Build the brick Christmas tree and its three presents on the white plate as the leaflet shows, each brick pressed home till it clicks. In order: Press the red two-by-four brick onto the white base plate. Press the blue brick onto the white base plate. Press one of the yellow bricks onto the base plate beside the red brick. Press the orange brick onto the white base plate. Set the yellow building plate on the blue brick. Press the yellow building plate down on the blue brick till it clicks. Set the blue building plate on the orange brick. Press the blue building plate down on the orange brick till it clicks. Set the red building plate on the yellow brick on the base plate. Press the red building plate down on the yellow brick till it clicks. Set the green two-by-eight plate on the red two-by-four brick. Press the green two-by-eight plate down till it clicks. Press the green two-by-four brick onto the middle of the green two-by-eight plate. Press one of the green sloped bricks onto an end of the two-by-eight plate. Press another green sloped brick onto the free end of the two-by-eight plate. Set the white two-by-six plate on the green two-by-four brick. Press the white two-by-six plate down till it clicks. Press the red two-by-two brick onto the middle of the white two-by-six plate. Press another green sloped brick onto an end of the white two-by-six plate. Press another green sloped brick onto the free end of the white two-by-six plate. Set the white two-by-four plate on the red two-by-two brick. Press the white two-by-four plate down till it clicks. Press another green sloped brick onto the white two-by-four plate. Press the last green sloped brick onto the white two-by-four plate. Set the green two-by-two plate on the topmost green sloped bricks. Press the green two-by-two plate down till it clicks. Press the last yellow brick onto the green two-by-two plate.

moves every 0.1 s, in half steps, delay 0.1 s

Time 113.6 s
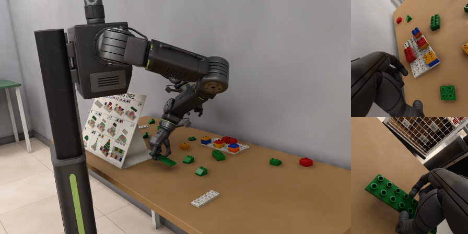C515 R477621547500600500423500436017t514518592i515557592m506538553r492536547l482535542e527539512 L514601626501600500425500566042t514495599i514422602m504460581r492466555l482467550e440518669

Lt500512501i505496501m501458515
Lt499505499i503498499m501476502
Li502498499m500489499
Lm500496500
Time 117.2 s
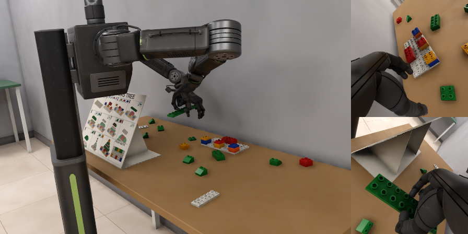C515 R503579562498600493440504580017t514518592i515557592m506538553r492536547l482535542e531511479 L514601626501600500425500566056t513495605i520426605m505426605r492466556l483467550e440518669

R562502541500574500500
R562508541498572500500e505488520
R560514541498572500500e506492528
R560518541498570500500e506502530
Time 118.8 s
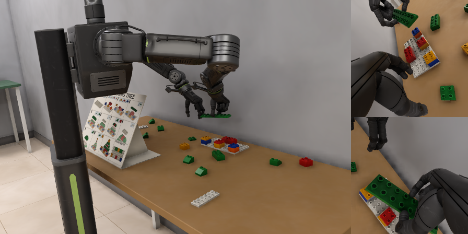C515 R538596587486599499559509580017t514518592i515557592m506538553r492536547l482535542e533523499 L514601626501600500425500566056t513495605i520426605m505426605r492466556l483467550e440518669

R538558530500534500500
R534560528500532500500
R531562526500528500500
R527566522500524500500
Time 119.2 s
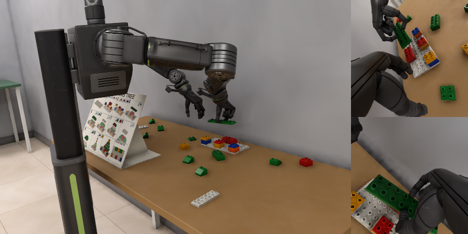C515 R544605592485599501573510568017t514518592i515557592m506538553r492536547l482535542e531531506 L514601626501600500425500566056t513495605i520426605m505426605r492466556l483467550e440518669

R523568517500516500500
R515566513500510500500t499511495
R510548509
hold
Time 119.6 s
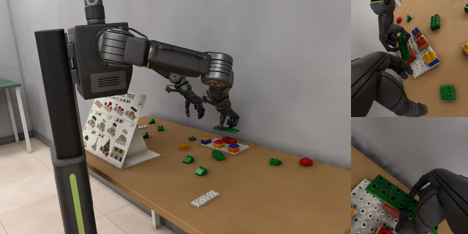C515 R548615595484599502578511561017t514518592i515557592m506538553r492536547l482535542e528537511 L514601627501600500425500566056t513495605i520426605m505426605r492466556l483467550e440518669

R500512500
R498504498
hold
hold
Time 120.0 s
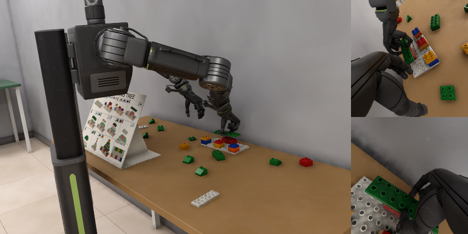C515 R548618595484599502579511561017t513518592i515557592m506538553r492536547l482535542e527539512 L514601626501600500425500566056t513495605i520426605m505426605r492466556l483467550e440518669

hold
hold
L498498496
hold
hold
L500498496
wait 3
R506510496506500502500e498504502
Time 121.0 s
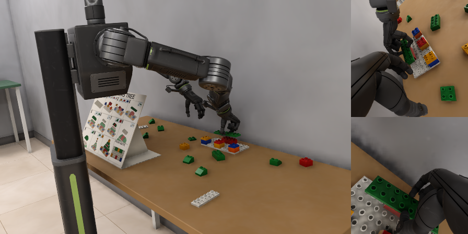C515 R548618595485599502579511561017t513518592i515557592m506538553r492536547l482535542e527539512 L515601626501600500425500566056t513495605i520426605m505426605r492466556l483467550e440518669

R512520495512502503500e496512500
R512524495e494514500
R508518496e494514502
R506512496
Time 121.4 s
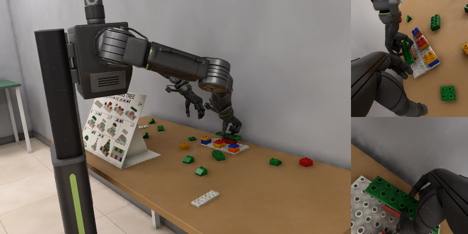C515 R550621595483598507579509561017t513518592i515557592m506538553r492536547l482535542e527540512 L515601626501600500425500566056t513495605i520426605m505426605r492466556l483467550e440518669

R504506498502500500500
R502506498
hold
hold
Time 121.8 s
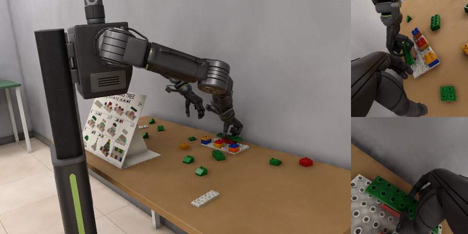C515 R551622595483598508579509561017t513518592i515557592m506538553r492536547l482535542e526541512 L514601626501600500425500566056t513495605i520426605m505426605r492466556l483467550e440518669

R498502498
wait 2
R498500498t500506498i501493498
R498498498t501500500i500499500
Rt500499500i500501500
R498494498498500498500t500498500i500502500
R494486500491496481500t500497500i500503500
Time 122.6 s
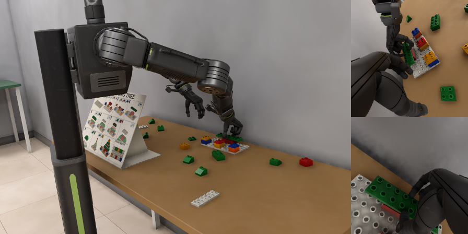C515 R551622595483598508579509561018t513518592i515558593m506538553r492536547l482535542e526541512 L515601626500600500425500566056t513495605i520426605m505426605r492466556l483467550e440518669

R492476500486492465500t499496500i499503500
R494474502486492465500t499496499i499506499m500499503r500500502l500499503
R496476500t500498499i499505499m500500505r500499503
Rt500500499m500500505r500498506l500498505
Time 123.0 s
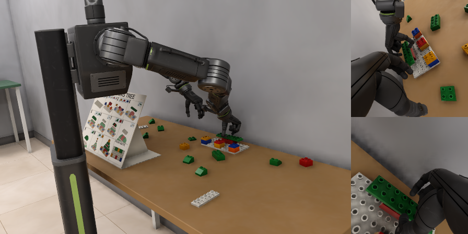C515 R550619595497600501578501563024t513513591i514563592m506537554r492536548l482534544e527539513 L514601626501600500425500566056t513495605i520426605m505426605r492466556l483467550e440518669

Rm500500505l500499503
Rm500499504r500500503
Rm500499504r500500502l501500501
Rr500500502l501500501
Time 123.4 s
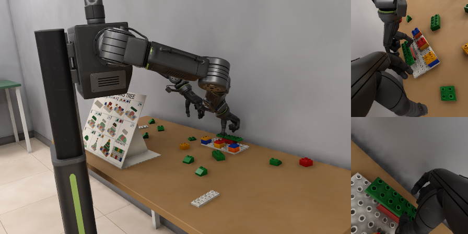C515 R550618595500600500577500563025t513514590i514565592m506537560r492534553l481533547e527539513 L515601626500600500425500566056t513495605i520426605m505426605r492466556l483467550e440518669

Rl501500501
Rt501502500i500497500l500500502
Rt501504500i500495500r500500501
Ri500495500
Rt501503500i501495500
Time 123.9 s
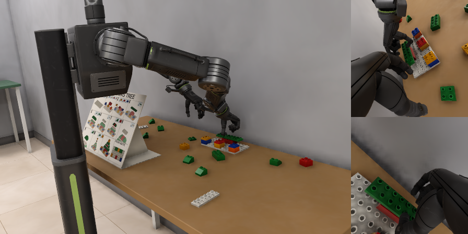C515 R550618595500600500577500563020t514517590i514561592m506536562r492534555l482533550e527539513 L515601626501600500425500566056t513495605i520426605m505426605r492466556l483467550e440518669

R498500498t500502500i500495500
R500502498t500502500i501495500
Rt500503500i500495500
R498502498t501503500i501495500
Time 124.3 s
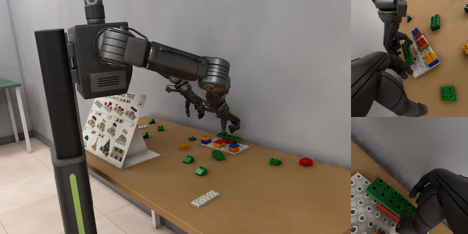C515 R551618595500600500577500563014t514519590i514555592m506536562r492534556l482533550e527539513 L515601626501600500425500566056t513495605i520426605m505426605r492466556l483467550e440518669

R498502498t501504500i501495500
R498502498t501504500i501495500
Rt500504500i500495500
R498502498t500504500i500495500
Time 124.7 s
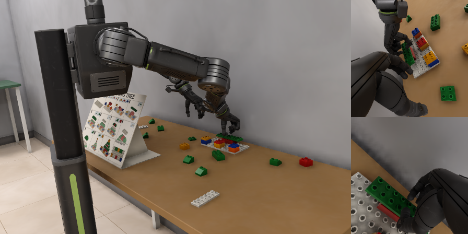C515 R550619595500600500577500563006t515524591i515549592m506536562r492534556l482533550e527540513 L515601626501600500425500566056t513495605i520426605m505426605r492466556l483467550e440518669

R498502498t500504500i501495500
R498508498t500504500i501495500
R498514498t500503500
R498520498t500504500
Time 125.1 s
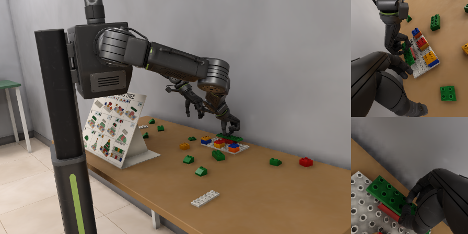C515 R550620595500600500577500563000t515528591i516543592m506536562r492534556l482533550e526540513 L515601626501600500425500566056t513495605i520426605m505426605r492466556l483467550e440518669

R500522498t500504500
R498528496t500504500
R498532496500498500500t500504501
R498530496t500503501
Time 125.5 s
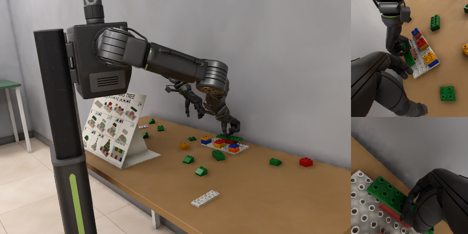C515 R551621595500600501577499563000t515532590i517542590m506536562r492534556l482533550e526542514 L514601626501600500425500566056t513495605i520426605m505426605r492466556l483467550e440518669

Rt500503501
Rt500503501
R498524496
R498514496
R498502496e502494500
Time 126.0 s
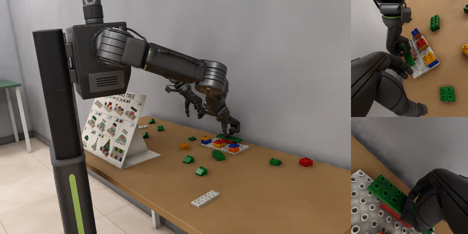C515 R550621595500600501577499564000t515533589i517542590m506536562r492534556l482533550e525542514 L514601626501600500425500566056t513495605i520426605m505426605r492466556l483467550e441519669

R498490496e506486498
R498480496t500503501i499502502
R498470496t500502499i500499500
R498464496t501507495i501492495m500500498r500500498l500500498
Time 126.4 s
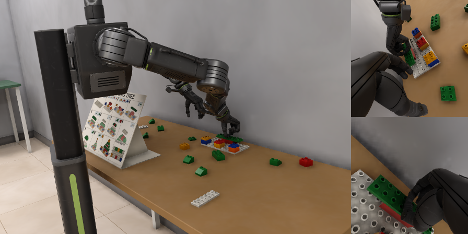C515 R550620595500600500577500564000t514534591i516544592m506536562r492534556l482533550e527540513 L515601626500600500425500566056t513495605i520426605m505426605r492466556l483467550e440518669

R496470496t502511492i503488492m500500497l501500498
Rt502512493i502488492r500500497
Rm500500497l501501498
R500498498t503512493m500500497r500500498l500500498
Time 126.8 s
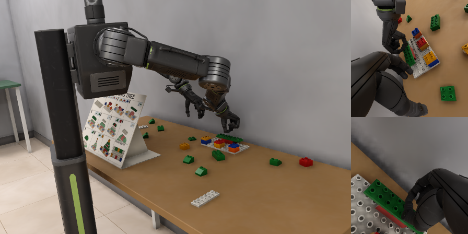C515 R550616595500600500577500564000t514535590i516543592m506537559r492534553l483533548e527538512 L514601626501600500425500566056t513495605i520426605m505426605r492466556l483467550e440518669

Rr500500498l500500498
Rt502508496i502492495m500500497r500500498l500500498
R498494498t502505498i501495497m500500498 L498496494500498500500
R500470496500492500500t501498500i500502499m499500500l501500500 L509486476500490500500
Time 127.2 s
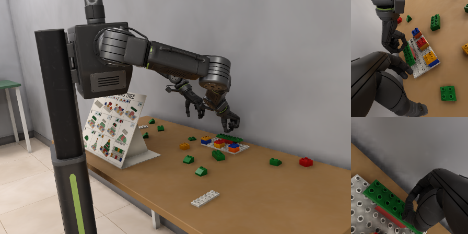C515 R550616595500600500577500564000t513534590i516543592m506537556r492534551l482533545e527538512 L515601626501600500425500566056t513495605i520426605m505426605r492466556l483467550e440518669

R500440492500482500500t499486501i498515500m500499503r500500503l500499502 L521478453500480500500
R503414486500466500500t499477500i498522500m500500506r500500504l500499505e526432467 L530482422500462502500e545506482
R505400480500454500500t498480500i497521500l500500504e528414462 L538490398500448502500
R510394472500444500500t500487500m500501504 L543500380500434500500
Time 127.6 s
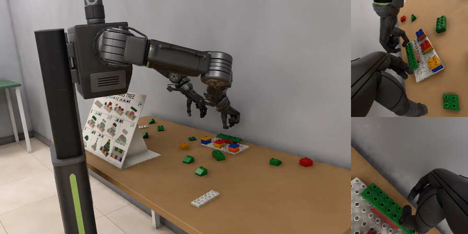C515 R551607594500600500570500572016t513519591i514559592m506536560r492534554l482532548e531530508 L517599619499600500418499557056t513495605i520426605m505426605r492466556l483467550e446518667

R514390465500434502500t500496500r500500501 L549504371500424496500
R521390455498428502500 L550506357500418494500
R529390448498426502500t500500499 L549506344500416494500e610598396
R537392440500426500500 L545510332498424494500e619590370
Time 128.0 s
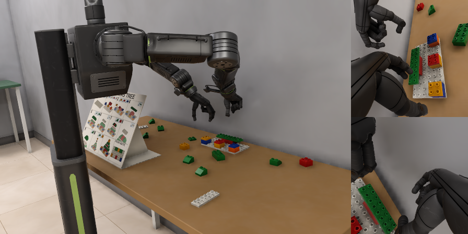C515 R553591589500600499541501591028t513511591i513567591m505537562r492534555l482533550e533514499 L525600599498600501402498522056t513495605i520426605m505426605r492466556l483467550e459533657

R544396434502424500500 L540512326498432496500e621574348
R550402427502424502500 L532524327500446496500e615546340
R558408421504426502500 L523534337500456498500e599532337
R558422425504440502500 L515550369500470498500e568532362
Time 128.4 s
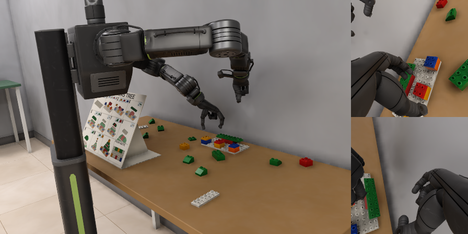C515 R561576579501600498503502600028t513511590i513567591m505537562r492534555l482533550e533512490 L531603574499600500401499487056t513495605i520426605m505426605r492466556l483467550e477542634

R554440437502458502500 L507560408500482498500e536538394
R536460458 L501554448500490498500e514532433
R519478477 Le504520464
R507488490500496500500 L496516492500498500500
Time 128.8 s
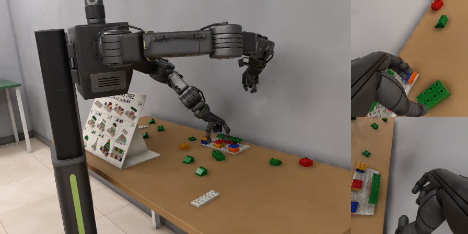C515 R569567569500600500481500598028t513511590i513567591m505537562r492534555l482533550e533513488 L533611559500600500403500476056t513495605i520426605m505426605r492466556l483467550e481546621

hold
hold
hold
hold
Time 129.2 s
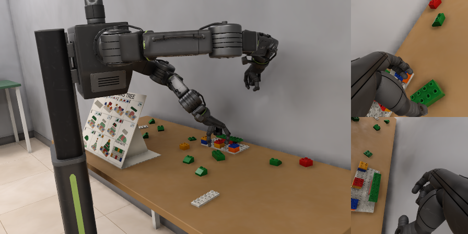C515 R569566568500600500480500598028t513511590i513567591m505537562r492534555l482533550e533513488 L533612558500600500403500476056t513495605i520426605m505426605r492466556l483467550e481547620

hold
hold
R496498504 L496500506
hold
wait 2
